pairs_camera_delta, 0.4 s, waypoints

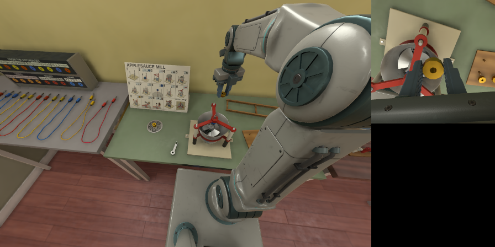R 173 -140 576, 1 59 81, 96 -24 16, 28. Base. Camera 652, 0 -59 -81

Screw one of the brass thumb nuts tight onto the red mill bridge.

position x=-25 y=-2 z=+13 rotation rx=+0.0 ry=-2.5 rz=-2.6 grip=-14 | base forward=+0 left=+0 turn_left=+0.0
